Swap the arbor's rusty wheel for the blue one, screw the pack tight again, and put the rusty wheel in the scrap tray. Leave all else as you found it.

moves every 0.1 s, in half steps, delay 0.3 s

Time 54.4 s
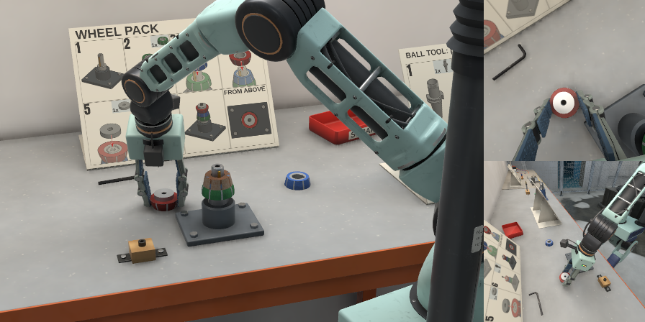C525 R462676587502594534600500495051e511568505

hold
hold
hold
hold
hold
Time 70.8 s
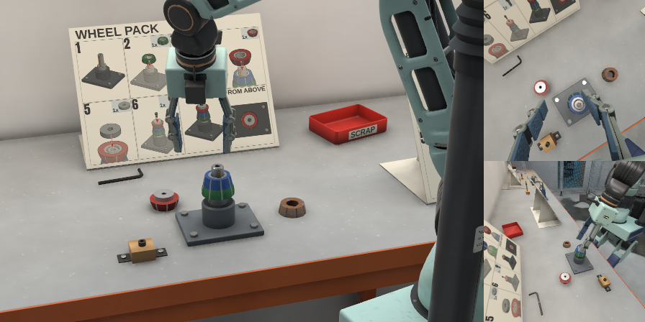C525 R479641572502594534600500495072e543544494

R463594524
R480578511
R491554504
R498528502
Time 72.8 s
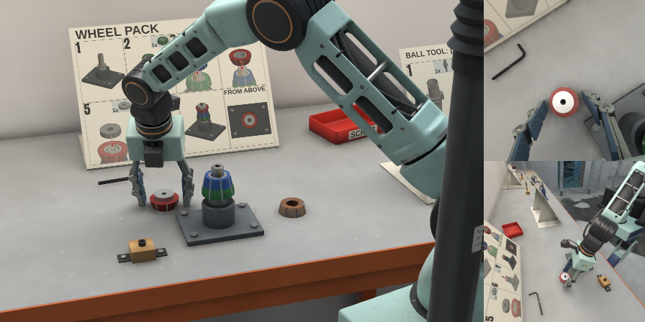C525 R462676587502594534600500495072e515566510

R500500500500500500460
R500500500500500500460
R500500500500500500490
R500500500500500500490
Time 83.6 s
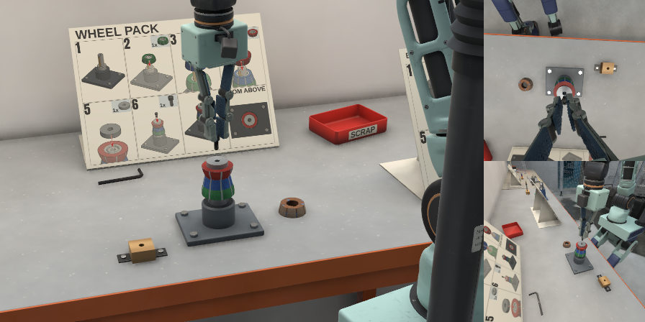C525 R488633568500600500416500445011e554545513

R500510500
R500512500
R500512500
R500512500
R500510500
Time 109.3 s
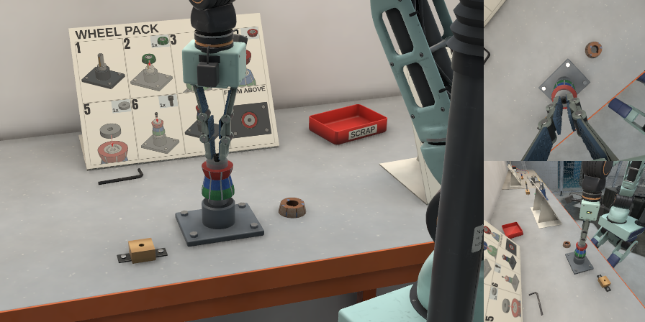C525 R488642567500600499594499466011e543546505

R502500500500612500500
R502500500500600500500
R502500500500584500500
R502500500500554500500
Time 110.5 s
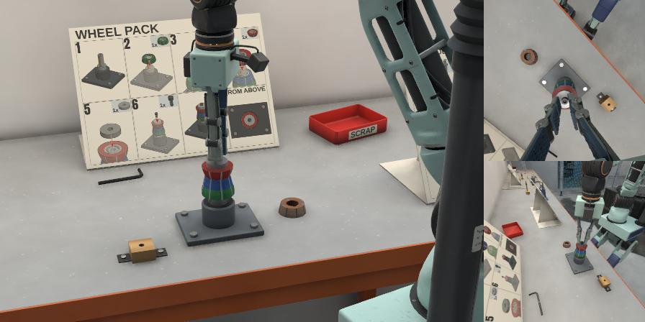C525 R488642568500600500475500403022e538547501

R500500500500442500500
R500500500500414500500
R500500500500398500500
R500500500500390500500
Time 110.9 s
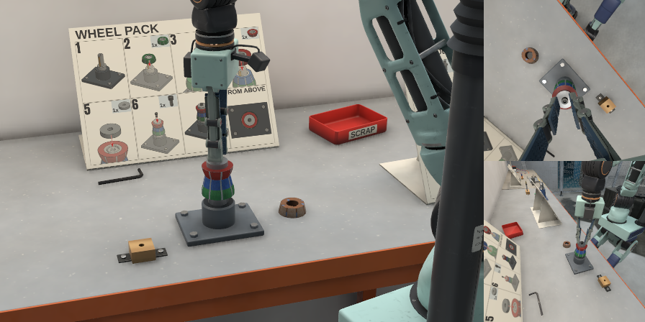C525 R488642568500600500484500401023e539547501

R500500500500390498500
R500500500500390498500e505498505
R500500500500386500500
R500500500500390500500
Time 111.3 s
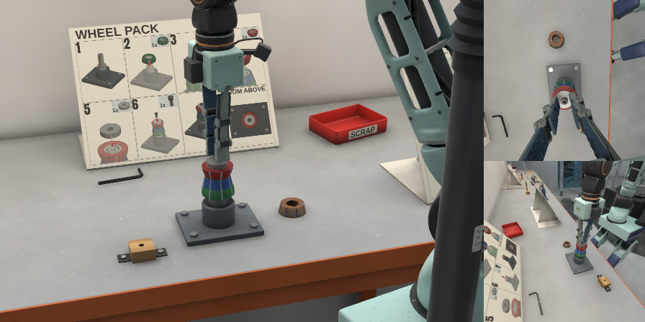C525 R488643568500600500554500416023e541546503

R500500500500390500500
R500500498500388498500
R500500500500388498500
R500500500500388498500
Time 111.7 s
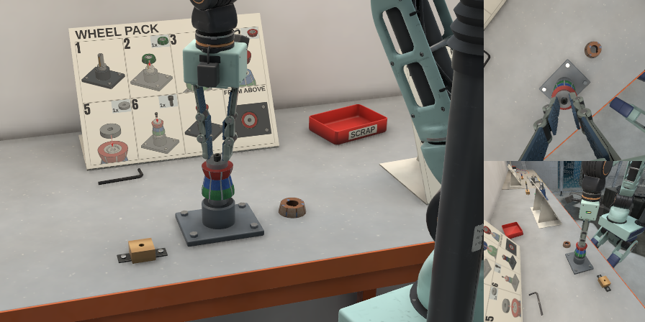C525 R488643568500600500599500484023e543546505

R500500500498388500500
R500500500498386500500
R500500500500388500500
R500500500500390498500
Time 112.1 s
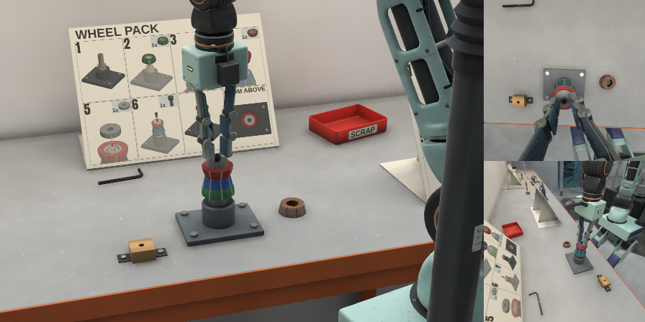C525 R488643568500600501578499563023e546545507

R500500500500390498500
R500500500500388500500
R500500500500390500500
R500500500500390500500
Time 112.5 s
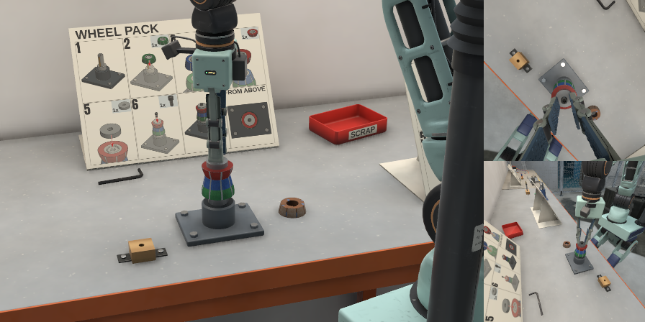C525 R488643568500600500504500600023e548545510

R498500500500388498500
R500500500500388498500
R500500500500388500500
R500500500500402500500e506502503
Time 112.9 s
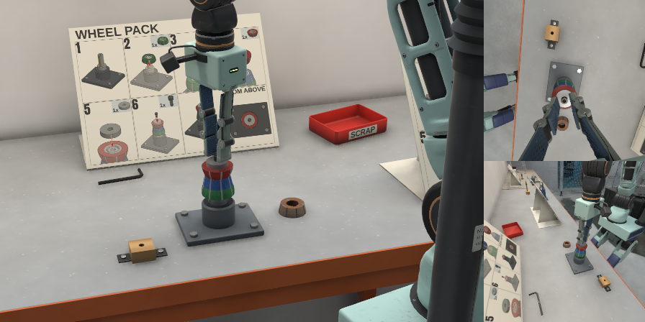C525 R488643568500600500428500569023e550545512

R500500500500416500477
R498500500500448500500
R502500502500480500500
hold
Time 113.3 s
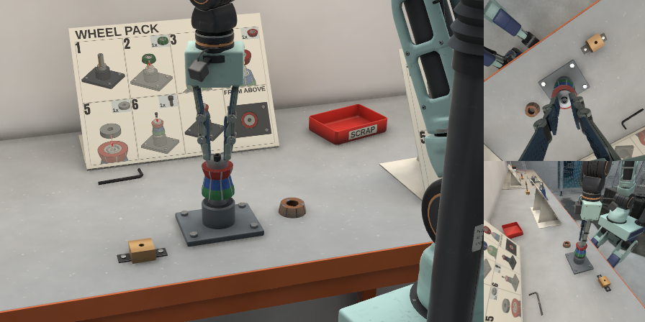C525 R488643568500600500400500496023e552546514

R500500500500502500500
R500500500500528500500
R500500500500560500500
R500500500500586500500
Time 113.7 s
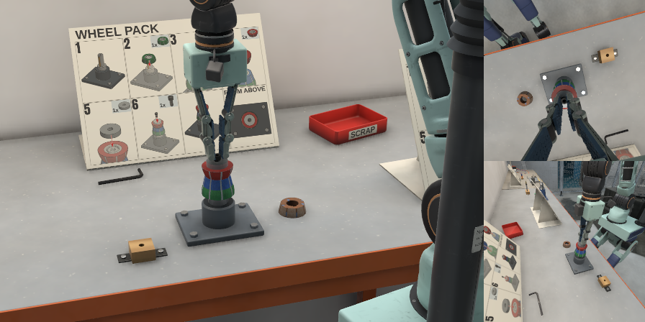C525 R488643568500600500404500472011e552546514

R500500500500602500500
R500500500500610502500
R500500500500610502500
R500500500500612500500
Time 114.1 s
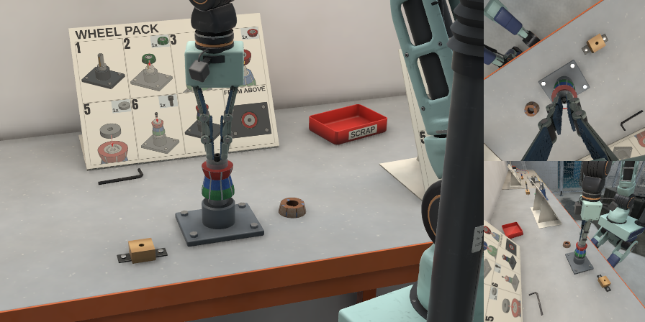C525 R488643568500600500401500511011e551546513

R500500500500612500500
R500500500500610500500
R500500500500610500500
R500500500500612500500
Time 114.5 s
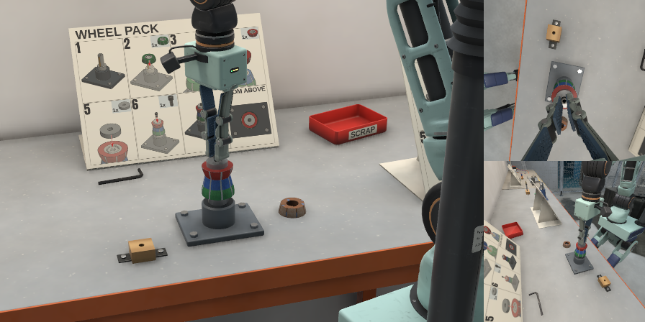C525 R488643568500600500442500582011e549546511

R500500500502610502500
R500500500502612502500
R500500500500612500500
R500500502500610500500
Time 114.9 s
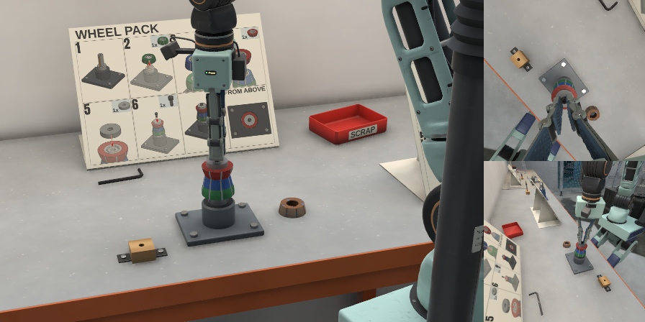C525 R488643567501600500522500598011e547546509

R500500502500612502500
R500500502500612502500
R500500502500614502500e484500485
R500500500502612500500
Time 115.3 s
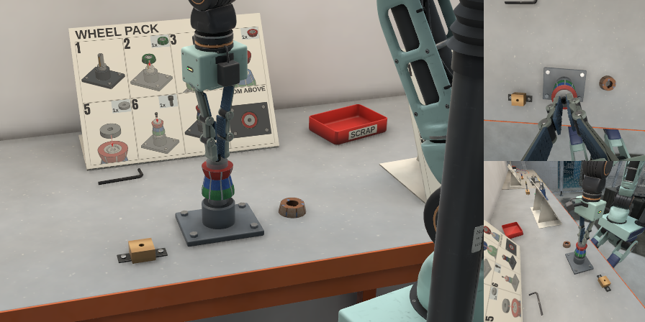C525 R488643567501600500588499548011e545546507

R500500500502610500500
R502500500500610500500
R502500502500612502500
R502500500500612500500
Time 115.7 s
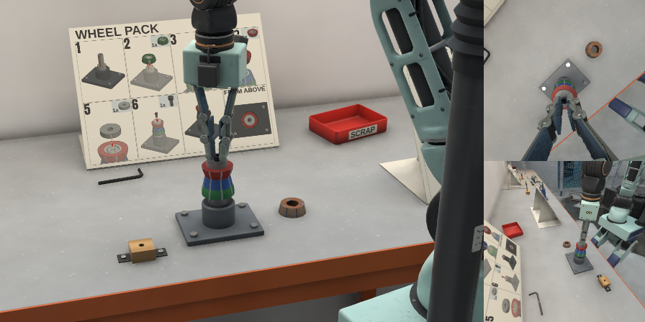C525 R488643567500600500594500466011e542546504

R502500500500610500500
R502500500500598500500
R502500500502584500500
R502500500502552500500
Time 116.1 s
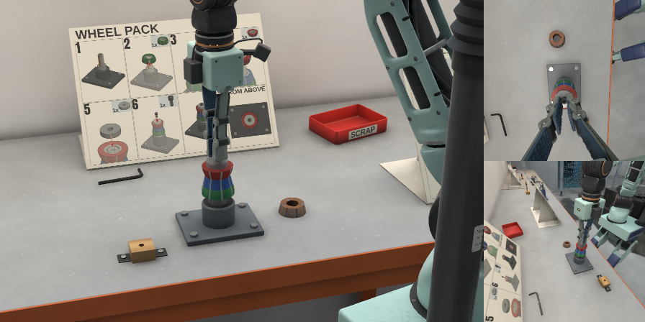C525 R488643568500600500537500407011e540546502

R502500500500520500500
hold
hold
R502500500500498498514
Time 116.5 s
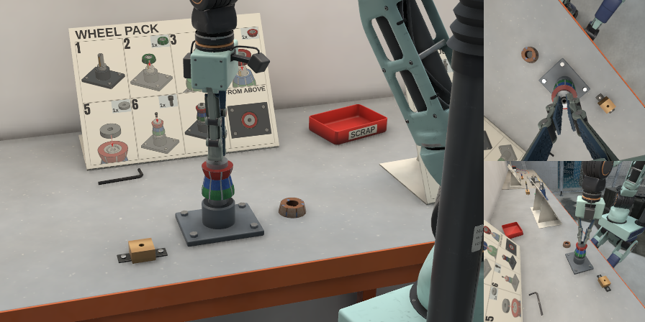C525 R488643568500600500477500403011e538547500

R502500500500498498512
hold
hold
R498500500500488500500
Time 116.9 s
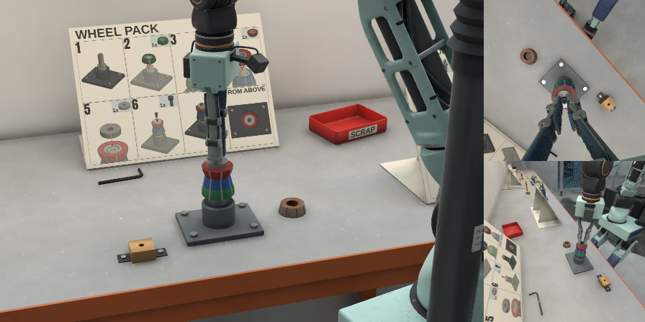C525 R488643568500600500475500403011e538547500

R498500500500458500500
R500500500500426500500
R500500500500404500500
R500500500498394500500
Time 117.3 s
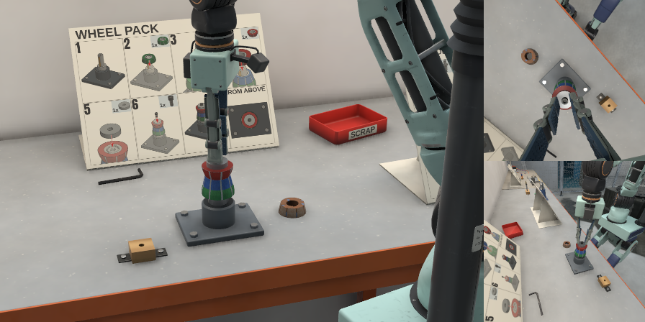C525 R488643568501600500479500402023e538547500

R500500500498388498500
R500500500500388500500
R500500500500390500500
R500500500500388500500
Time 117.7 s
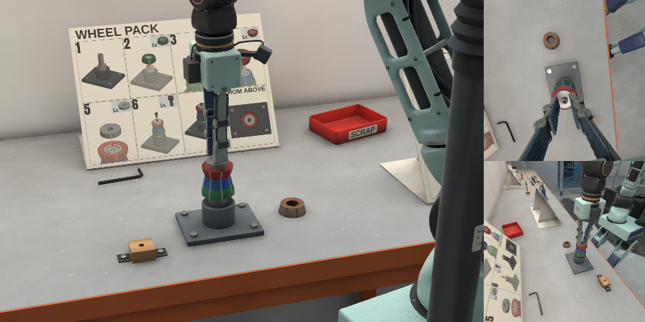C525 R488643568500600500544500410023e540546503

R500500500500388498500
R500500500500390498500
R500500500500390500500
R500500500498388500500
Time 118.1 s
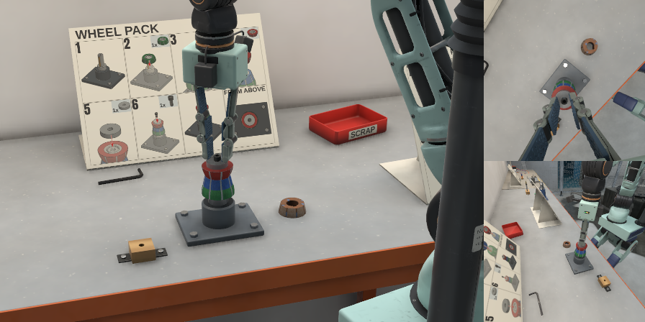C525 R488643568500600500597500474023e543546505

R500500500500388498500
R500500500500388498500
R500500498500390500500
R500500500500388500500e505500505
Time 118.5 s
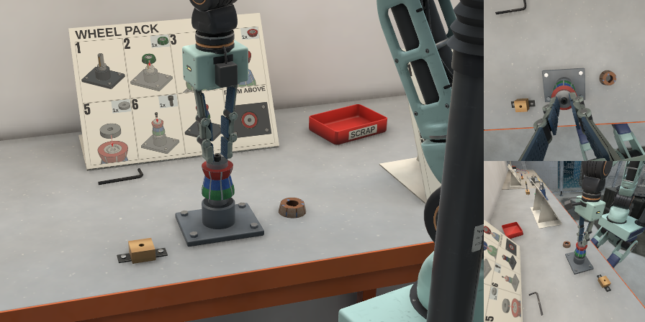C525 R488643568500600500584500555023e546546507

R500500500500388498500
R500500500500388498500
R500500500500390500500
R500500500500388500500
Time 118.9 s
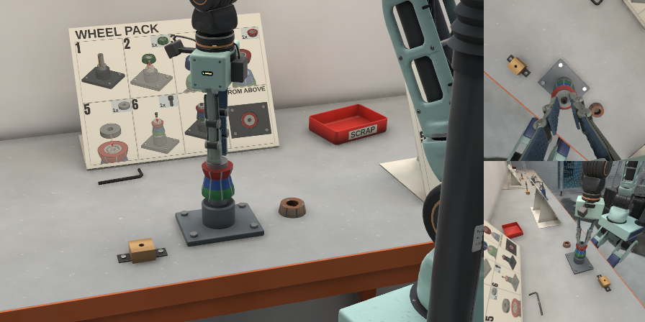C525 R488643568500600500515500599023e548545509

R500500500500386498500
R500500500500388498500
R500500500500388500500
R500500500500394500500
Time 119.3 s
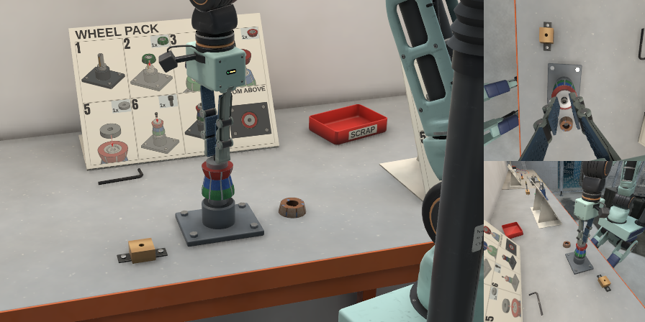C525 R488643568500600500436500577023e550545511

R500500500500408498500
R500500500500432498477
R500500500500464500500
hold
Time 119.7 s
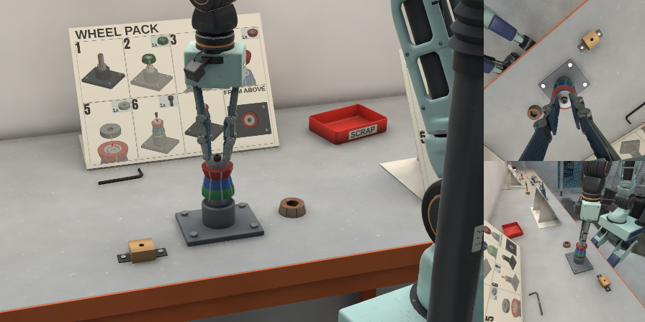C525 R488643568500600500400500503023e552546514

hold
hold
R500500500500500500500
R500500500500512500500
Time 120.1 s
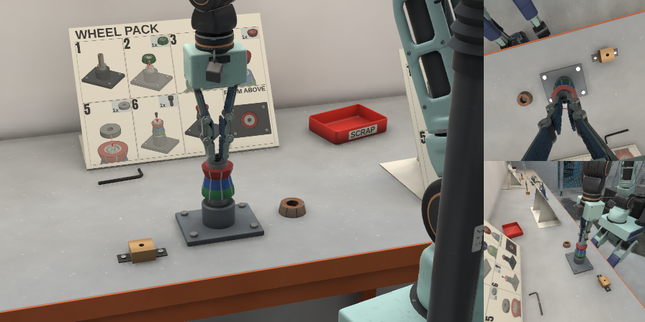C525 R488643568500600500404500472011e553546515

R500500500500542500500
R500500500500574500500
R500500500500596502500
R500500500500606502500
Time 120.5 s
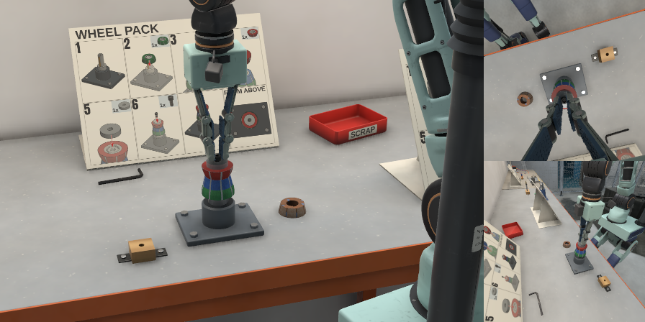C525 R488643568500600500403500476011e553546515

R500500500500610500500
R500500500500610500500
R500500500500614502500
R500500500500614502500
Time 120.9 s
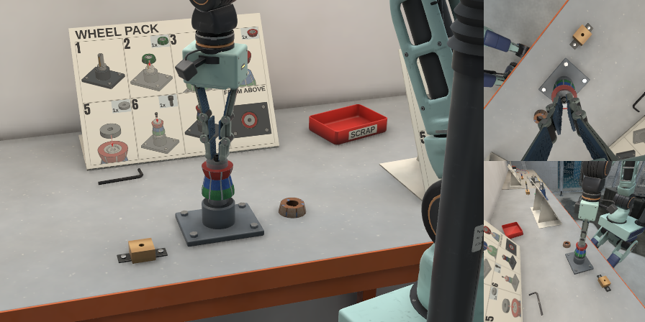C525 R488643568500600500409500541011e551546513

R500500500500614500500
R500500500500612500500
R500500500500610502500
R500500500500610502500e486500485
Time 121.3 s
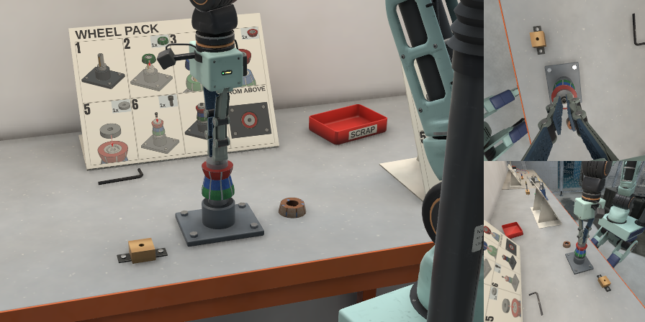C525 R488643568500600500470500595011e549545511

R500500502500612500500
R500500502500612500500
R500500502502612500500
R500500502502610500500
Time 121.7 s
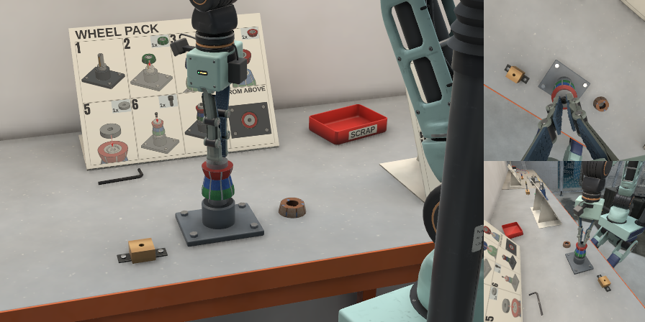C525 R488643567500600500551500586011e547545508

R500500502500612502500
R500500502500612502500
R502500502502612500500
R502500502502612500500
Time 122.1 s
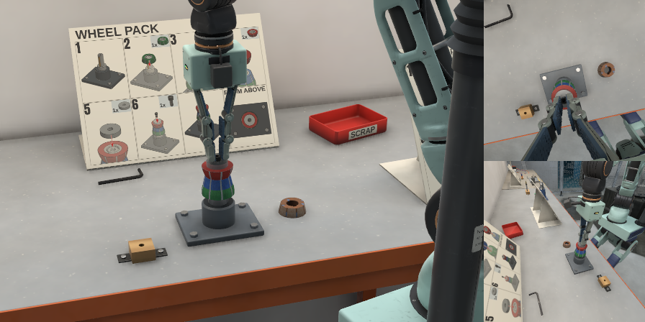C525 R488643567501600500598499519011e544546506

R502500502502612500500
R502500502500612500500
R502500500500612500500
R502500500502608500500
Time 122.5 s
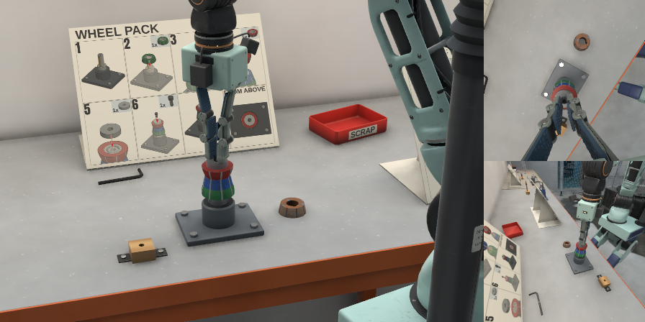C525 R488643567500600500579500439011e542546504

R502500500502594500500
R502500500500572500500
R502500500500536500500
hold
